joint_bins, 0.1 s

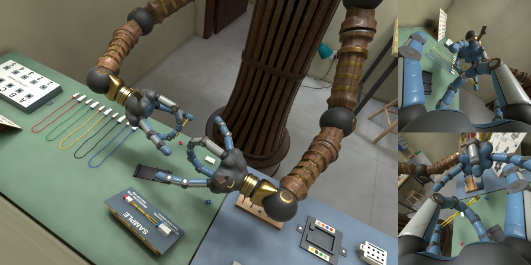R joints 44 63 -76 77 127 -72 80, 755 -68 999, -10 93 -35, 44 -27 -86, 0, tips 0 -8 163, 117 0 177, 0 9 163, -116 0 177. L joints 23 47 -42 62 120 -80 99, 803 -8 1019, -7 -100 3, 0 3 100, 8, tips 0 14 161, 116 0 177, 0 -14 161, -140 0 161. Torso joints 292. Base. Camera 1151 198 1577, -57 -29 -77, -51 86 6

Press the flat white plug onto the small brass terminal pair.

131 123 129 131 134 131 138 0 128 128 128 128 128 128 128 128 128 128 128 128 128 130 124 127 131 131 127 0 128 128 128 128 128 128 128 128 128 128 128 128 127 128 128 128
